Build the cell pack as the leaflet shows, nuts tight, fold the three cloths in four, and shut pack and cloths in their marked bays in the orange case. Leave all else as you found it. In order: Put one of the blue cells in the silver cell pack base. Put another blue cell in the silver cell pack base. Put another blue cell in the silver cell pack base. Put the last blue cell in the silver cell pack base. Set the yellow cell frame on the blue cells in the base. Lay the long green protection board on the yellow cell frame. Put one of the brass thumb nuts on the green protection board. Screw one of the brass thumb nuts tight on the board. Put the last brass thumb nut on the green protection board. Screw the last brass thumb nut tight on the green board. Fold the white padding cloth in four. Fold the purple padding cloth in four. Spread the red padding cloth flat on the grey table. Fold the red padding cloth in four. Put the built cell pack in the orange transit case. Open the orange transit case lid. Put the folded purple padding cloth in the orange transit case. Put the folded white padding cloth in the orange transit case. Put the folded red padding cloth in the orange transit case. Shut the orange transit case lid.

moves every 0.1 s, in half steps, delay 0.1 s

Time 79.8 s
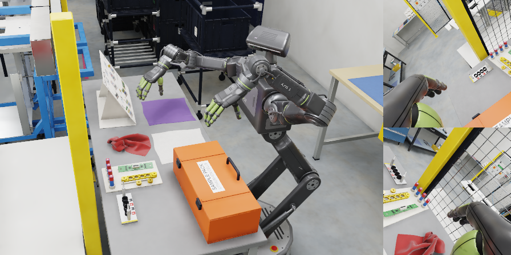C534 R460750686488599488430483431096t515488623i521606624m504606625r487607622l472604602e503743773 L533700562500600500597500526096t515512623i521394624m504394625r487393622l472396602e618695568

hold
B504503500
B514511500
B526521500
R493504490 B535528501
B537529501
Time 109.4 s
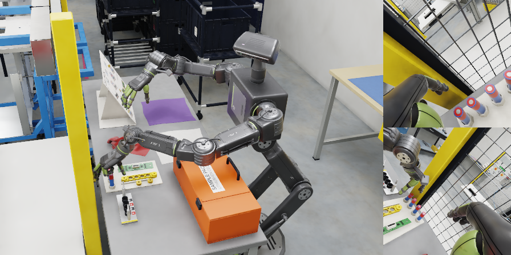C534 R445750666488599488430483431096t515488623i521606624m504606625r487607622l472604602e488743754 L422795597500600500597500525094t515508624i523400626m506397626r491460566l479461559e519749577

Lt500496500m500504500r499500500
Lt500496500i500503500
L502498501t500497500i500504500m500504500r500500501
L501500504t500497500i500509500m500504500
Lt500496500i500503500m500504500
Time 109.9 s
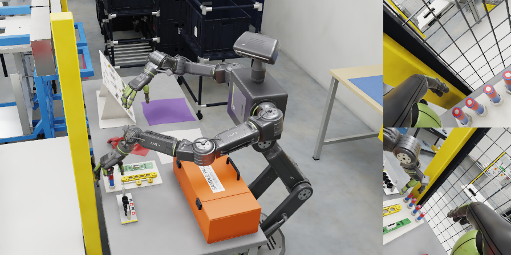C534 R445750666488599488430483431096t515488623i521606624m504606625r487607622l472604602e488743754 L422796597500600501597500525084t515502625i523403626m506402626r490460566l479461559e519749577

L503498503i500503500m500510500
L502498501t500497500i500502500m500505500
L502500501t500497500i500508500m500505500
L502500501t500497500i500508500m500505500
L502500501t500491500i500507500
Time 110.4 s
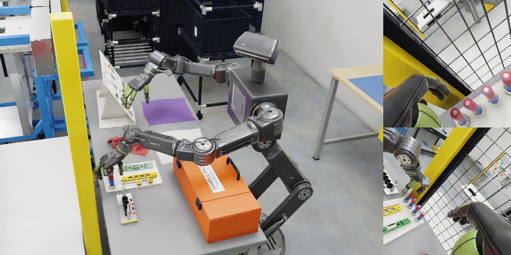C534 R445750666488599488430483431096t515488623i521606624m504606625r487607622l472604602e488743754 L422796598500600501597500525070t515497625i523412626m506411626r490460566l479461559e519749578

L502502501i500502500m500505500
L502506501t500492500i500503500m500505500
L504510501t500498500i500503500m500505500
L504514499t500497500i500509500m500505500
L502514499500500500500t500497500i500504500m500505500
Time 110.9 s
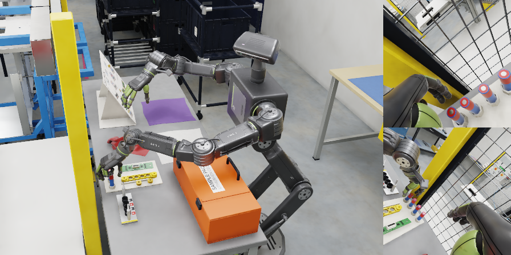C534 R445750667488599488430483431096t515488623i521606624m504606625r487607622l472604602e488743754 L422799599500600500597500525054t515488625i523418626m506419626r490460566l479461559e518750578

L502514499t500492500i500506500m500506500
L504512499t500496500i500504500m500506500
L504512501t500496500i500505500m500505500
L504508501t500499499i500503499m500502499
Lt500493499i500505499m500503499r500500499l500500499
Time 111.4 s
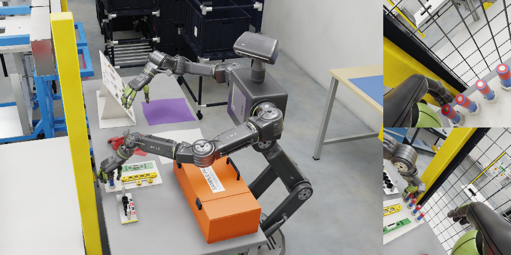C534 R445750666488599488430483431096t515488623i521606624m504606625r487607622l472604602e488743754 L422803599500600501597499525039t515481625i523427626m506427626r490460566l479461559e519752579

L502498499t500497500i501500500m500501500r499500500l500500501
Lt500495500i500502500m500503500r500500499l500500499
Lt500501500i500498500m500499500r500500501l500500501
Li500499500
Lt500496500i500505500m500504500
Lt500496500i500505500m500504500
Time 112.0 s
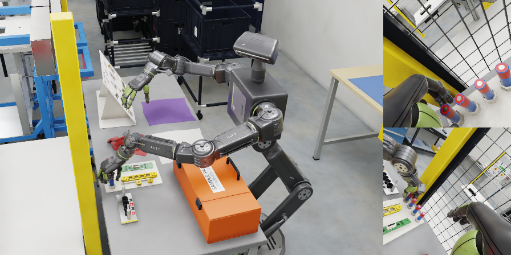C534 R445750666488599488430483431096t515488623i521606624m504606625r487607622l472604602e488743754 L422803599500600501597500525034t515478624i524428625m506428625r490460566l479461560e519753579

Lt500496500i500505500m500504500
Lt500496500i500503500m500504500
Lt501491498i500505499m500504499r500500499l500500499
Lt500498500i500502500m500502500
Lt501489497i499506498m500505498r500500498
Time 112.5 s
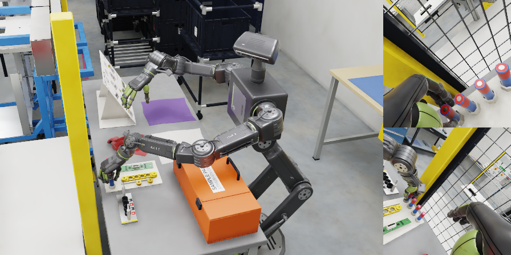C534 R445750666488599488430483431096t515488623i521606624m504606625r487607622l472604602e488743754 L422803599500600501597500525017t516469623i524437625m506436624r490460566l479461560e519753579

Lt499503501i500499501m500499501r500500501
Lt500491498i499504499m500504499r500500499l500500499
Lt499506502i501497501m500499501r500500501l500500501
hold
hold
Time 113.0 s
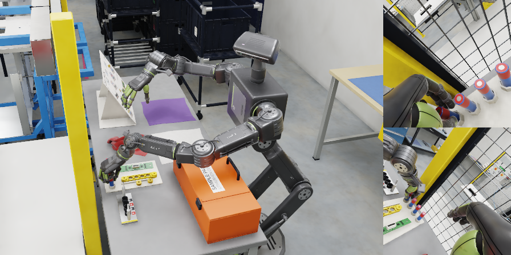C534 R445750667488599488430483431096t515488623i521606624m504606625r487607622l472604602e488743754 L422803599500600501597500525015t515467624i523438625m506437625r490460566l478461559e519753579

hold
Lt500500499i500499500
Lt500501500i500498500m500498500
Lt500503500i500496500m500496500
L503498497
L503498495498500501500
L504498493
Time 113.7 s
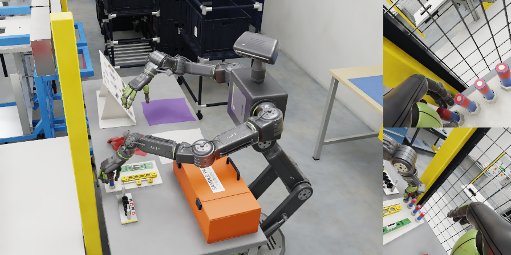C534 R445750667488599488430483431096t515488623i521606624m504606625r487607622l472604602e488743754 L422803599500600500597500525025t515473625i524433625m506433625r490460566l478461560e519753579

L505498490
L505498488
L503498491
hold
hold
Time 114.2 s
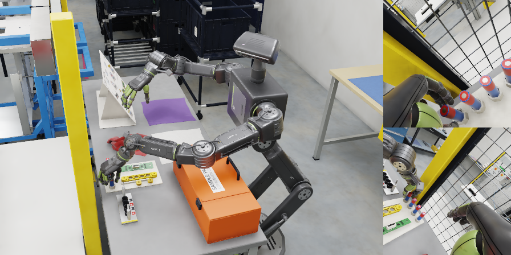C534 R445750666488599488430483431096t515488623i521606624m504606625r487607622l472604602e488743754 L422803596500600500597500525027t515474625i524432625m506432625r490460566l478461560e519753578

hold
Lt500493500i500505500m500505500
hold
Li500505500m500505500
Lt500495498i499502499m500502499l501500499
Lt501487496i499506498m500506498r500499498l501500498
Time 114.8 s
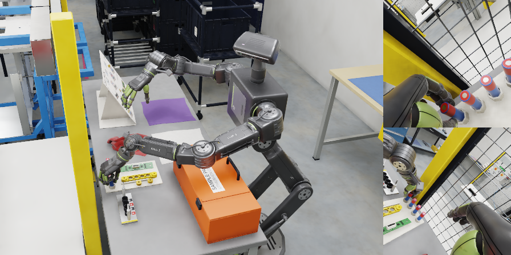C534 R445750666488599488430483431096t515488623i521606624m504606625r487607622l472604602e488743754 L422803596500600500597500525016t515468625i524437625m506437625r490460566l478461560e519753578

Lt500500499i500502500m500501500r499500500l501500500
Lt501497500i500503500m500501500
Lt502490497i499508498m500503499r500500498l500500498
Lt503481493i498510496m500507496
Lt502486495i498508497m500505498
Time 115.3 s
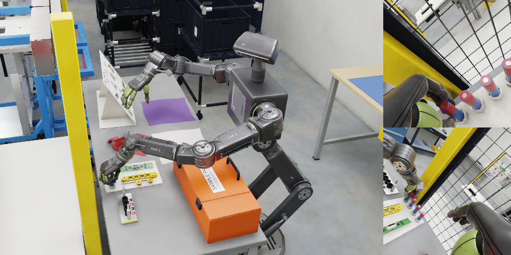C534 R445750666488599488430483431096t515488623i521606624m504606625r487607622l472604602e488743754 L422803596500600500597500525009t514464623i524438626m506442624r490460565l479461558e519753578

Lt503492498i498508498m500501500r500500497l501499497
Lt503496499i499507498
Lt503497499m500498501r500500497
Lt501498499i500503499m500499500r500500499
Lt499499499i500499500m500501499r500500502l500501501
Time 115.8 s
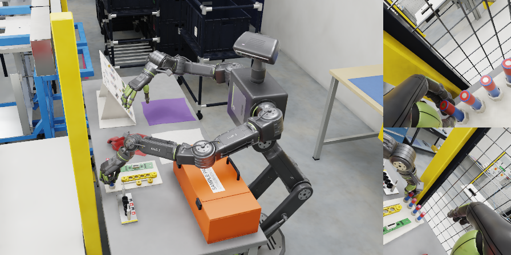C534 R445750666488599488430483431096t515488623i521606624m504606625r487607622l472604602e488743754 L422803596500600500597500525009t514464623i524437625m506444623r490460561l479460555e519753578

Lt499500499i500497500m500499499r500500502
Lt500502500i499495500m500497500
Lt500501500i499498500m500498500l500500501
L504496501502500501500t500505501i500496500m500495501r500500501
Lt501508501i500498500m500492502r500500502l500500502
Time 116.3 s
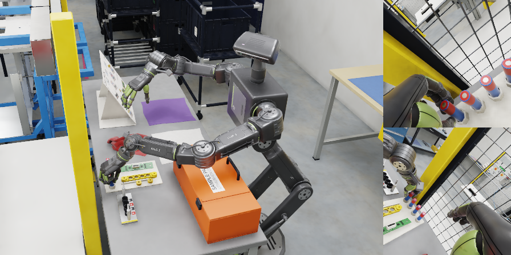C534 R445750666488599488430483431096t515488623i521606624m504606625r487607622l472604602e488743754 L422803596500600500597500525013t513466623i523433626m506442622r490460562l479461556e519753578

L506496505t501508501m500491502
L506494506t502506501m500494502r500500502l500500502
L506494506m500497501r500500502l500500502
Lm500498501
L502496501
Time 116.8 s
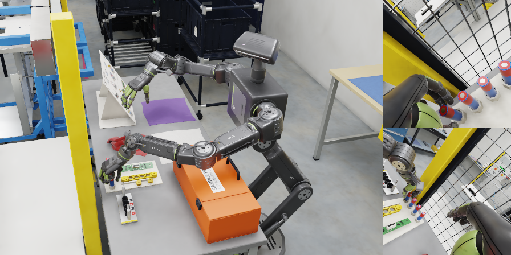C534 R445750666488599488430483431096t515488623i521606624m504606625r487607622l472604602e488743754 L423803598500600501597500525028t515475624i524431625m506432625r490460565l478461559e520753577

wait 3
Lt500495500i500505500m500505500
hold
Lt500495500i500506500m500505500
Lt500499500i500501500m500501500
Lt501489497i499506498m500505498r500500499l501500499
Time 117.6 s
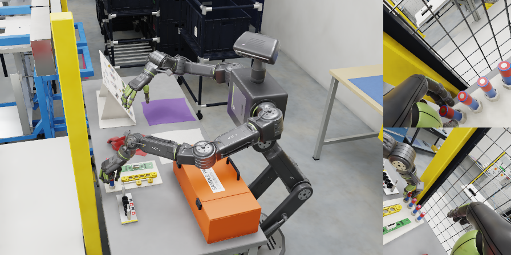C534 R445750666488599488430483431096t515488623i521606624m504606625r487607622l472604602e488743754 L422802598500600501597500525019t515470624i524436626m506436625r490460566l478461559e520753577

Lt500498500i500502500m500502500r499500500l501500500
Lt501488496i499507498m500506497r500500499l500500499
Lt502479492i499512496m500510496r500500497l500500497
Lt503476490i498513495m499511495
Lt502480492i498511496m499509496r500500497
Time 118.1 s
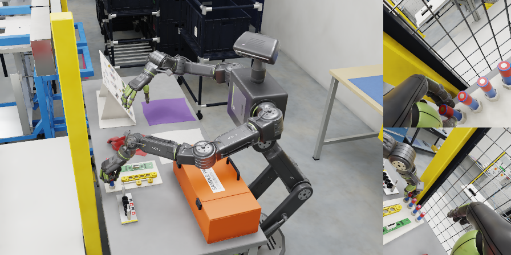C534 R445750666488599488430483431096t515488623i521606624m504606625r487607622l472604602e488743754 L422802598500600501597500525010t515465623i524439625m506440624r490460565l479461558e520753577

Li498511496m499510496r500500497l501499498
Lt502483494i498511497m500508497l501499498
Lt502485495i498510497m501507497r500500497l501499498
Lt501488496i498508498m501506498r500500497l500500498
Lt501491497i499506498m500504499l500500498
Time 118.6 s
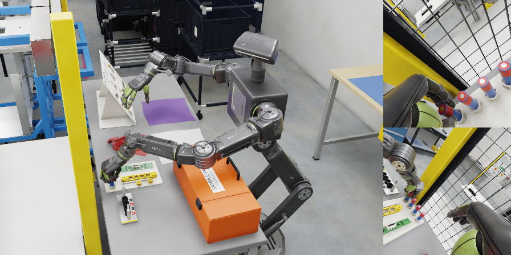C534 R445750666488599488430483431096t515488623i521606624m504606625r487607622l472604602e488743754 L422802598500600501597500525009t515465623i524440625m506440624r490460560l479460554e520753577

Lt501494498i499504498m500502499r500499498l500500498
Lt501497499i500503499m500501500l500499498
L504492499t501499500i500502500m501500500r499498500l500499500
L504484499t501495499i499504499m500502499
L502470499t501492498i499505499m500503499r499498500e492482502
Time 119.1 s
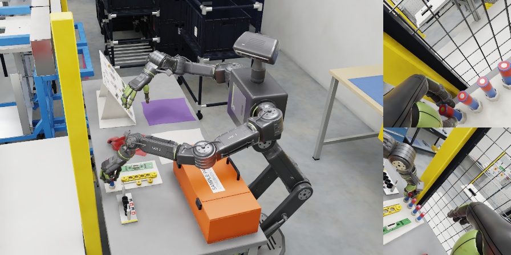C534 R445750666488599488430483431096t515488623i521606624m504606625r487607622l472604602e488743754 L423802598500600501597500525012t516466624i524439625m506439625r490459557l479459551e520753577

L502456499498500501500t500493498r500499499l500500499e494472500
L505448496r500499498
L510448491t500496499i499504499m500502500r500500499
L512448486499500498500t501497500i499503499m500501500r500500501l501500501
L513450481t501499500i499502499r500501502l501500502
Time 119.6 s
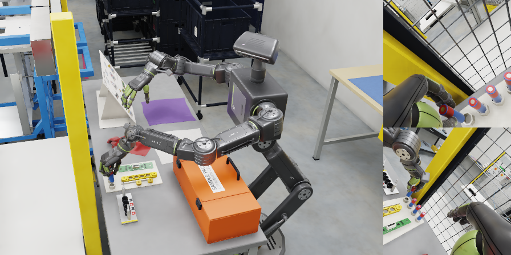C534 R445750667488599488430483431096t515488623i521606624m504606625r487607622l472604602e488743754 L423791597499600500597501525011t515466624i524440626m506440625r490457556l478459551e520747575

L516454478t501499500r500501503l501501503
L519460473m500500499r500501503l500501503
L522472468t500499500i500501500r500501503l500501503
L525484459m500499500r500501503
L528494454t500499500l501501502
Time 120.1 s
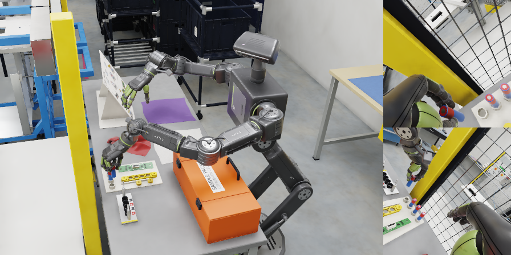C534 R445750666488599488430483431096t515488623i521606624m504606625r487607622l472604602e488743754 L427781590500600499597500525013t516468624i523440625m506439625r490459561l478460555e523742569

L530498453r500500502
L530498453l500500502e529496466
L528498454
L528496454t500499499r500500501
L528496456
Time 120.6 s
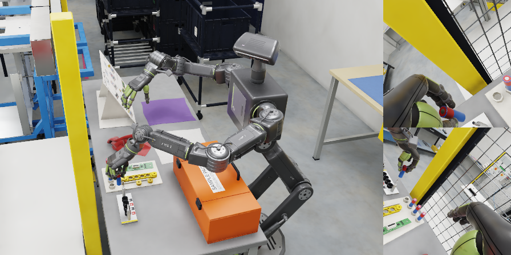C534 R445751666488599488430483431096t515488623i521606624m504606625r487607622l472604602e488743753 L435780577500600499597500525014t515468625i524440626m506439625r490459563l478461558e531742559

L528498454
L528498454t500498500m500501500
L528500456t501494498i500502499m500503499r500500499l501500499
L527504458t501491498i500503499m500504499r500500497l501500498
L524516461t501494498m500503499
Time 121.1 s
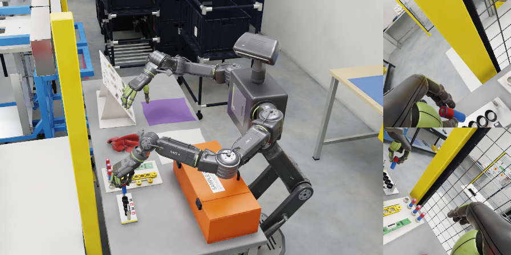C534 R445750666488599488430483431096t515488623i521606624m504606625r487607622l472604602e488743753 L442780564500600500597500525013t515468624i524440625m506439625r490459564l478460558e539743551

L518528469t500495499r500500497l500500498
L511538480t500496499m500502499r500500497l500500498
L506544492t500497499i499502499r500499498l500499498
L504540499t500498500m500501500
L502528501i499501500r500499501
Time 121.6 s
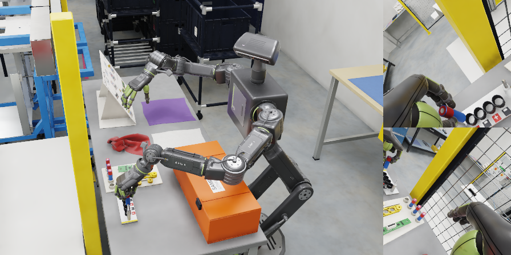C534 R445750666488599488430483431096t515488623i521606624m504606625r487607622l472604602e488743753 L445789557501600500597499525012t516467624i524440625m506440625r490459560l479460554e544747548

L502514501t501496499r500500501l500500501e499500502
Lt501497499
Lt500498499r500500501
Ll501501501
L502498501t500499500m500501500r500500502
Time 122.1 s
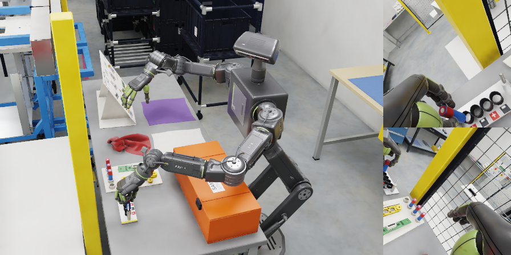C534 R445750666488599488430483431096t515488623i521606624m504606625r487607622l472604602e488743754 L445794557500600500597500525013t516467624i523439626m507439625r490459561l478460555e545748548

Lt500499500l500501502
Li500501500r500501502
L501498504t500499500
hold
Lr500500501l501500501
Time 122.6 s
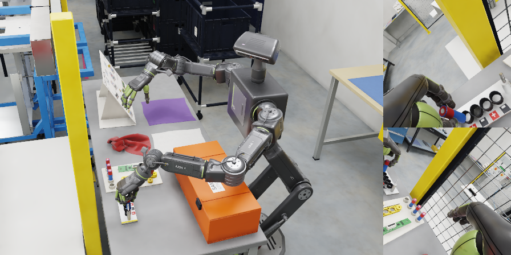C534 R445750666488599488430483431096t515488623i521606624m504606625r487607622l472604602e488743754 L445794557500600500597500525014t516468624i523440626m507439626r490460563l478461557e545748548

Lt500499500m500500499
hold
hold
L501500502501498502500r500500501
L499504502
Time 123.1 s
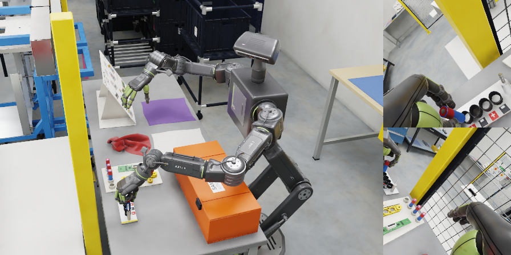C534 R445750666488599488430483431096t515488623i521606624m504606625r487607622l472604602e488743754 L445794557501600500597500525014t515468625i523440626m506439625r490460564l479461558e545748548

L498506501
L498506501i500500499
L501508502
L503508503
L502510501
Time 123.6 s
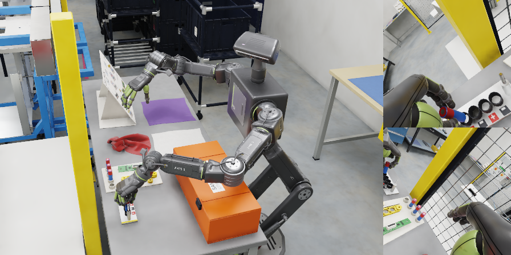C534 R445750666488599488430483431096t515488623i521606624m504606625r487607622l472604602e488743754 L444796557500600500597500526014t515468625i523440625m506439625r490460565l479461558e544749549

L502508501t500498499i500501500
L502508501t500496499r500500499
L501508502i500502500r500500498l500500499
L501508502t500494499i500503500m500502500r500500497l500499498
L502508501t500495499
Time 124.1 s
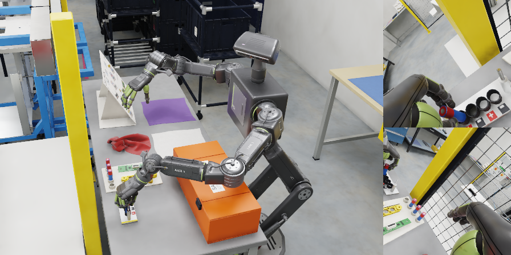C534 R445750666488599488430483431096t515488623i521606624m504606625r487607622l472604602e488743754 L444800557500600500597500526013t515467624i524439625m507439625r490460564l479461558e544751549

L502508501t500497499r499499498l500499498
L502508501t501498499i499502499
L502506501
L502496501t501498500m500501500r500500502l500501501
Li500501500r500501502
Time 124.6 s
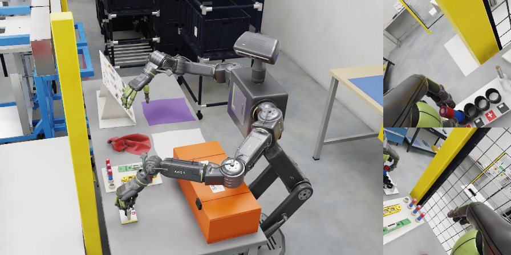C534 R445750666488599488430483431096t515488623i521606624m504606625r487607622l472604602e488743754 L444801557499600500597501526013t516467624i524440625m507439625r490459560l478460555e544752550

Lr500501502l501501502
hold
hold
hold
Lt500499500
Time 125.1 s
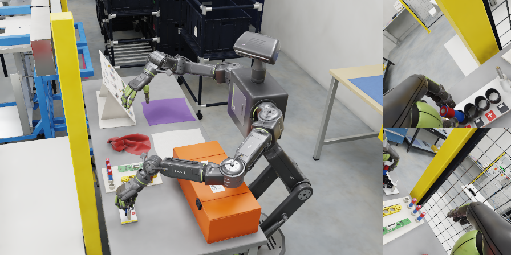C534 R445750666488599488430483431096t515488623i521606624m504606625r487607622l472604602e488743754 L444801557500600500597500526013t516468625i524440626m507439626r490460563l479461557e544752550

Lt500499500i500501500m500501500
Lt500502500i500498500m500498500
L502498501t500503500i500496500m500496500
Lt500501500i500499500m500499500
L502496501500502500500t500502500i500498500m500498500
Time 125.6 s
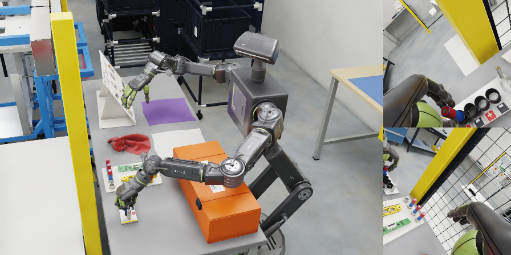C534 R445750666488599488430483431096t515488623i521606624m504606625r487607622l472604602e488743754 L444801557500600500597500526018t516470625i524437626m507437626r490460563l479461557e544752550

Lt500504500i500495500m500495500r500500501
Lr500500502l500500501
L502496501r500500502l500500502
Lr500500502
Lr500500502
Lr500500502
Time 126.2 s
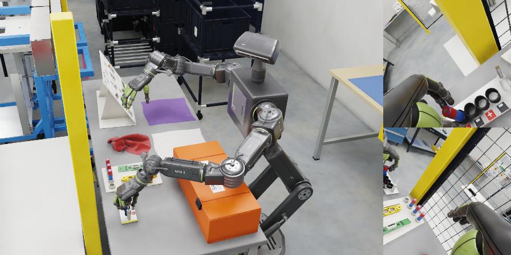C534 R445750666488599488430483431096t515488623i521606624m504606625r487607622l472604602e488743754 L444801557500600500597500525027t515474625i524432626m507432626r490460565l479461559e544751549

Lr500500502
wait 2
L502488501t500501499m500500499
L502476501t500503499i500498499m500498499
L500458500
L499444502t500504500i500496500m500496500r500500499
L497438505
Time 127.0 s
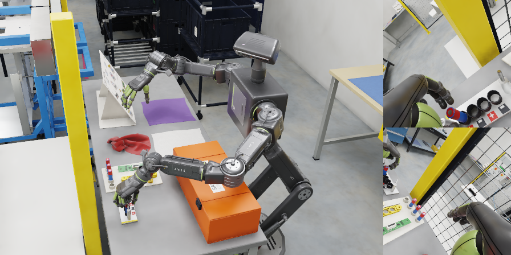C534 R445750666488599488430483431096t515488623i521606624m504606625r487607622l472604602e488743754 L444796557500600500597500525030t515476624i524431625m507430625r490460567l479461559e544750549

L497442509
L490456524i500499500
L481470539
L476482551
L473488556
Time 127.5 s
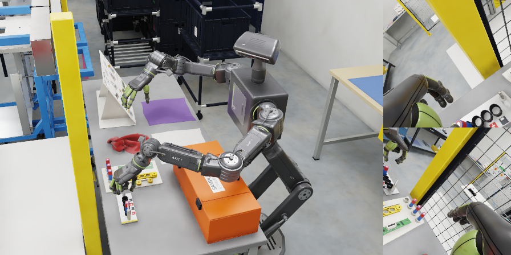C534 R445750666488599488430483431096t515488623i521606624m504606625r487607622l472604602e488743754 L442784562500600500597500525036t515479624i524428625m507428625r490460566l479461559e540745551

L473490556e462492532
L473492556e460490535
L474492558e463494536
L476492558e462496539
L474494558e466494540
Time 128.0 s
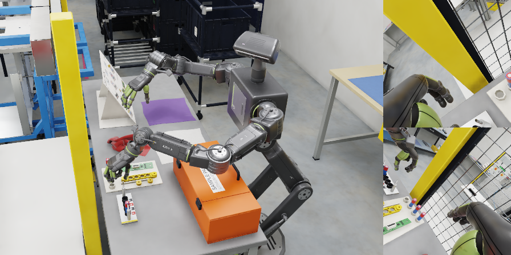C534 R445751666488599488430483431096t515488623i521606624m504606625r487607622l472604602e488743754 L434781578500600500597500525036t515479624i524428625m507427625r490460566l479461559e530743560

L473500556
L476502558
L476502558
L476506558
L475506556
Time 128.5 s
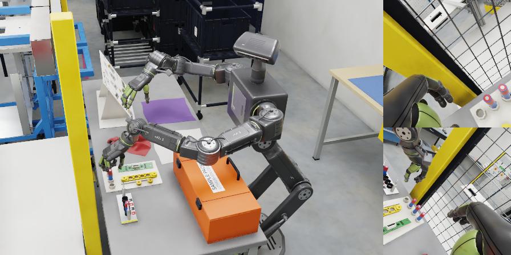C534 R445750666488599488430483431096t515488623i521606624m504606625r487607622l472604602e488743754 L426782594500600500597500525036t515479624i524428625m507427625r490460566l479461559e521742571

L478510553
L483516547
L490532530
L496544514
L501554504
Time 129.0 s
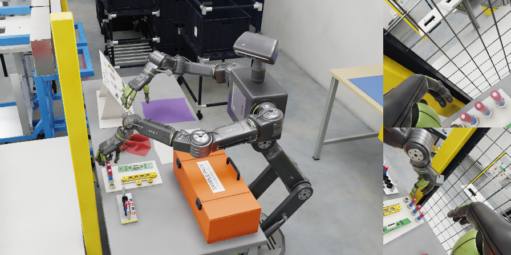C534 R445750667488599488430483431096t515488623i521606624m504606625r487607622l472604602e488743754 L420787607500600500597500525036t515479624i524428625m507427625r490460566l479461559e515744583

L504554499
L504542499
L504524499e499504504
L504510501e497500505
hold
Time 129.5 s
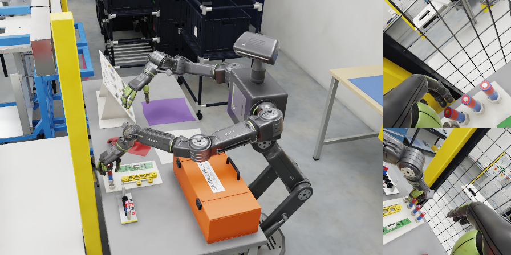C534 R445750666488599488430483431096t515488623i521606624m504606625r487607622l472604602e488743754 L420799607500600500597500525036t515479624i524428625m507427625r490460566l479461559e516750584

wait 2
L502498499
hold
Lt500496500i500502500m500502500
L504500499t501485497i499508499m499507498r500500498l500500499
L503502497t500495500i500503500m500502500r500500499l501500500
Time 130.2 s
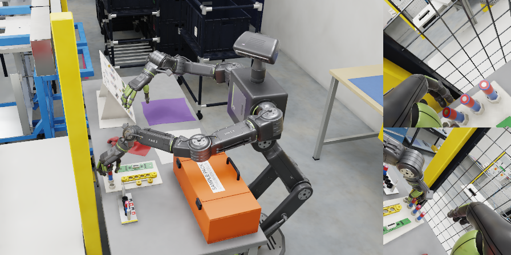C534 R445750667488599488430483431096t515488623i521606624m504606625r487607622l472604602e488743754 L419800607500600500597500525033t515477624i524429625m507429625r490460566l479461559e516750585

L501504498502500499500t501483496i499509498m500508498r500500498l500500499
Lt500499500i500502500m500501500r500500501l500500501
Lt499506501i500499500m500500501
L504498499t499511502i501496501
hold
